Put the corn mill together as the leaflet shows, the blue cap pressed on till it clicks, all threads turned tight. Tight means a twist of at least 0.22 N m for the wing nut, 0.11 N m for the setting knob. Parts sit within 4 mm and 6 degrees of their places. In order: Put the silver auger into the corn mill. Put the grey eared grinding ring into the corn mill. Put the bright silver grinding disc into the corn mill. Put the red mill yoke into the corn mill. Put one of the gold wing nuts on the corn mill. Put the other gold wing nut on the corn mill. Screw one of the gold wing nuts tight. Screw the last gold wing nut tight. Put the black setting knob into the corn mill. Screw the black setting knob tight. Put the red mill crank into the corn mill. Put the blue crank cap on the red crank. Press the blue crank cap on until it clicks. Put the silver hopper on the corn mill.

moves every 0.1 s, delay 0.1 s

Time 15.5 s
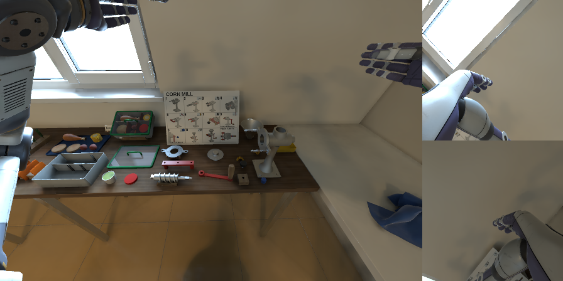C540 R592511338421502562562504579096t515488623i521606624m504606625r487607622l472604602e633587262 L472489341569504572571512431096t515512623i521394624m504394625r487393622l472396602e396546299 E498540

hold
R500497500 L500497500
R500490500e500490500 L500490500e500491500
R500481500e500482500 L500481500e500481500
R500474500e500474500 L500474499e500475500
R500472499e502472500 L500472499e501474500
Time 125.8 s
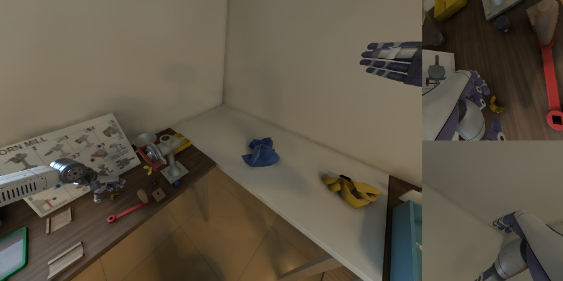C540 R592511338421502562562504579096t515488623i521606624m504606625r487607622l472604602e633586262 L393646329484596476462472412030t516484607i516422608m506456574r490460566l479461559e364556251 E498540

L501500503509488502500
L501500502507491502500
L501500501504495501500
hold
hold
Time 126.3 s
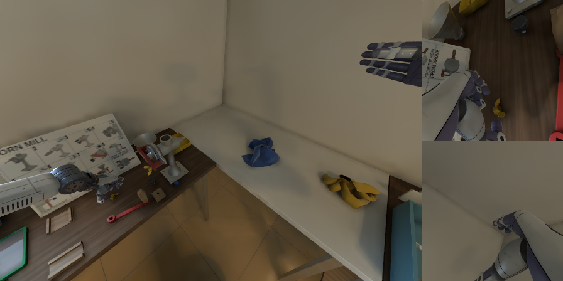C540 R592511338421502562562504579096t515488623i521606624m504606625r487607622l472604602e633586262 L393646330484598486478482404030t516484607i516422608m506456574r490460566l479461559e363557248 E498540

hold
L500508500
L499516499500501501500e501500507
L499520499e502501509
L499517500e502502508
L499511499e501501505
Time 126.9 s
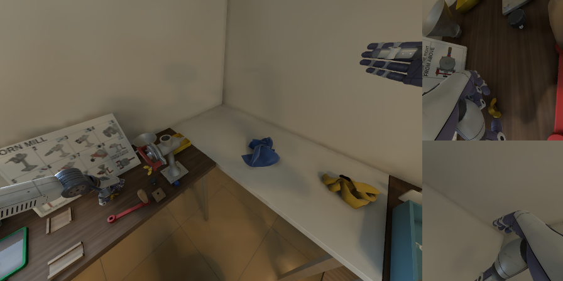C540 R592511338421502562562504579096t515488623i521606624m504606625r487607622l472604602e633586262 L393651330483598486477482404030t516484607i516422608m506456574r490460566l479461559e364557251 E498540

hold
hold
hold
hold
Lt501495499i501505500
hold
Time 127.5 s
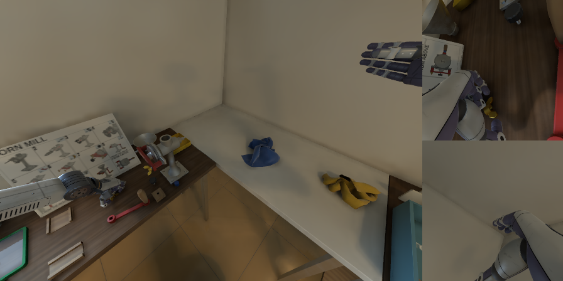C540 R592511338421502562562504579096t515488623i521606624m504606625r487607622l472604602e633586262 L393653330483598486477482404028t516483607i516423608m506456574r490460566l479461559e364557251 E498540

Li501505500
Lt500497500i500505500
Li500505500
Lt500498500i500505500
Lt500501500i500502499m500500499
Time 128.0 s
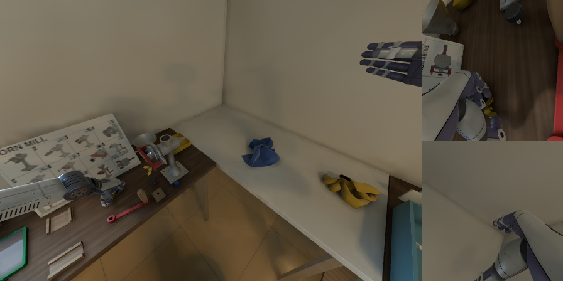C540 R592511338421502562562504579096t515488623i521606624m504606625r487607622l472604602e633586262 L393653330483598486477482404021t516479607i517429608m506456574r490460566l479461559e364557251 E498540

Lt500498499i500503498m500500497r500500497l500500498
L500500500t500497499i501503498l501500497
L500497500t501495499i501505499m500500497r500500497
L500494500t500496499m500500497r500500497l501499498
L500492500m500500497r500500497l500500498
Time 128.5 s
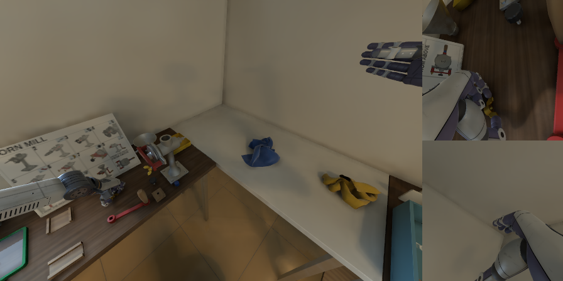C540 R592511338421502562562504579096t515488623i521606624m504606625r487607622l472604602e633586262 L393652330483598486477482404021t517479607i517429608m506456570r490460562l479461556e364557251 E498540

L500489500m500500497r500500497l500500498
L500486500
L500484500m500500497r500499498l500499498
L500486500
L501490500
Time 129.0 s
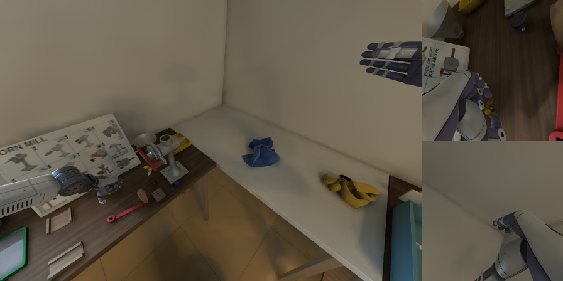C540 R592511338421502562562504579096t515488623i521606624m504606625r487607622l472604602e633586262 L393646330483598486477482404021t517479607i517429608m506456566r491459559l479460553e363556248 E498540

Lm500500499r499499499l500499499
L500499500
hold
hold
L501497501500505499500
L503494503500510499500
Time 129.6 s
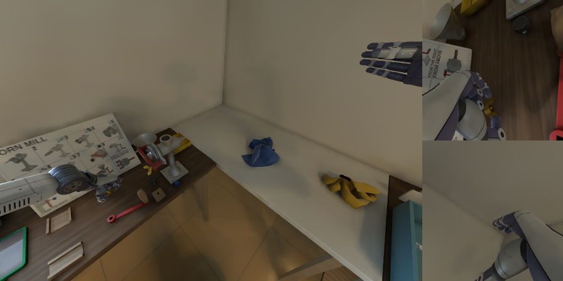C540 R592511338421502562562504579096t515488623i521606624m504606625r487607622l472604602e633586262 L393644330483598486475482405021t517479607i517429608m506456565r490459558l478459552e363556247 E498540

L505490505500515498500
L506488505499518497500
L506488505499519497500
L506488505500520497500
L507488505500520497500
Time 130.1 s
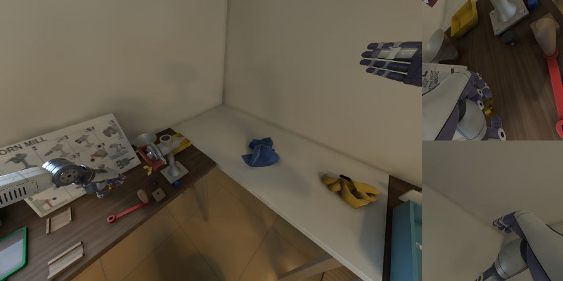C540 R592511338421502562562504579096t515488623i521606624m504606625r487607622l472604602e633586262 L396639332484598490448483416021t517479607i517429608m506456565r490459558l478459552e363555248 E498540

L506487506500520497500
L507487506499520497500
L506488505499520497500
L506488505500520497500
L506488505500520498500
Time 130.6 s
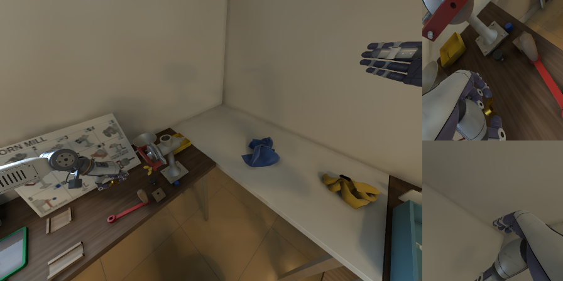C540 R592511338421502562562504579096t515488623i521606624m504606625r487607622l472604602e633586262 L399633335487599495422486439021t517479607i517429608m506456565r490459558l478459552e364554251 E498540

L507488505500521498500e503497515
L507488506500521497500e505496515
L506488506500520497500e506497517
L506488506499520497500e506498517
L506487506499520497500e507497518
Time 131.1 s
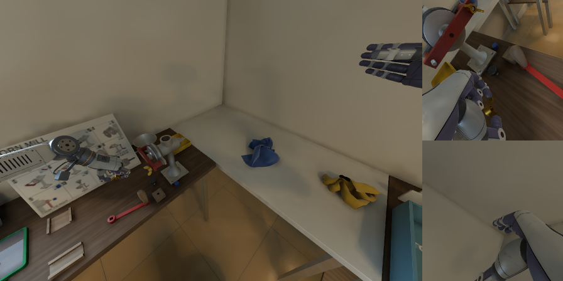C540 R592511338421502562562504579096t515488623i521606624m504606625r487607622l472604602e633587262 L402627338490599499405490469021t517479607i517429608m506456565r490459558l478459552e366553259 E498540

L506487506499520497500
L506487505499520497500
L507488505500520498500
L506489506500519498500
L506488506499519497500
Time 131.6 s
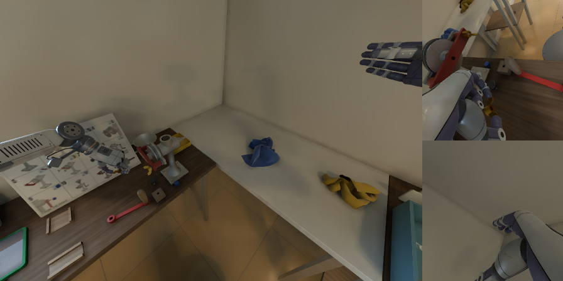C540 R592511338421502562562504579096t515488623i521606624m504606625r487607622l472604602e633586262 L406621341495600501400495503021t517479607i517429608m506456565r490459558l478459552e370552268 E498540

L506488506499520497500
L506488506499520497500
L506488506500520498500
L506488506500520498500e514495522
L507487506499520498500
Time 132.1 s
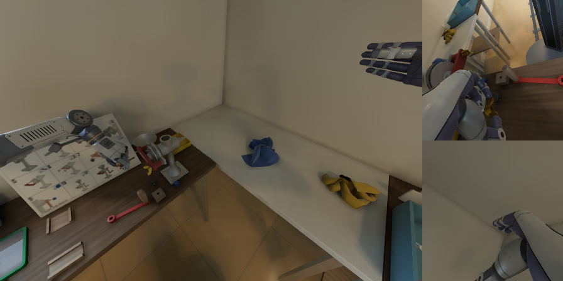C540 R592511338421502562562504579096t515488623i521606624m504606625r487607622l472604602e633586262 L409615344500600502407499537021t517479607i517429608m506456565r490459558l478459552e376552278 E498540

L506487506499520497500
L506488506499520497500
L506489506500519497500
L510490509500517498500
L513491512499514499500
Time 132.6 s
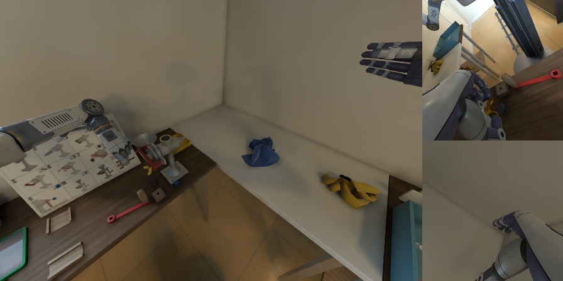C540 R592511338421502562562504579096t515488623i521606624m504606625r487607622l472604602e633586262 L412609347505600500424504565021t517479607i517429608m506456565r490459558l478459552e384551288 E498540

L515494514499509499500
L513498512
L507500507
hold
hold
